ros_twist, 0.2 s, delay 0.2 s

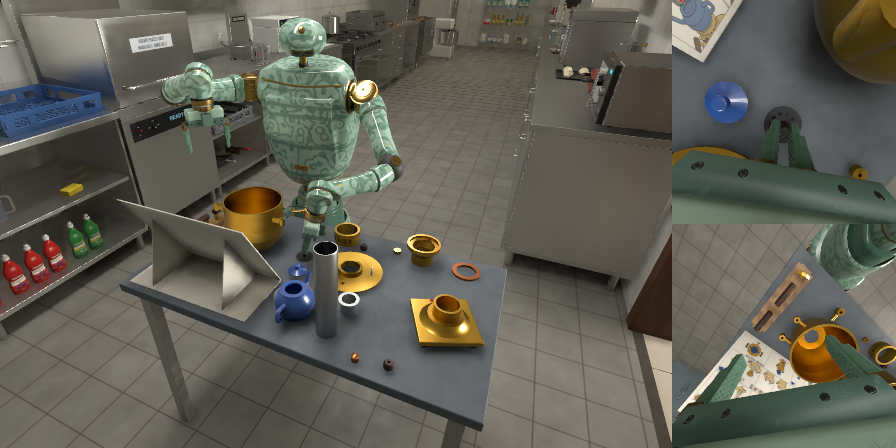R 514 -158 328, 0 0 -100, -74 67 -1, 110. L 558 188 34, 8 -24 -97, -95 -33 1, 13. Base. Camera 1532 646 788, -80 -29 -52, -34 94 0

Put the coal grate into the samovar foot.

right_twist: {linear: {x: 0.000, y: 0.000, z: 0.000}, angular: {x: 0.00, y: 0.00, z: 0.00}}
right_gripper: {position: 0.110}
left_twist: {linear: {x: -0.001, y: -0.003, z: 0.114}, angular: {x: 0.00, y: 0.00, z: -0.29}}
left_gripper: {position: 0.000}
cmd_vel: {linear: {x: 0.000, y: 0.000}, angular: {z: 0.00}}
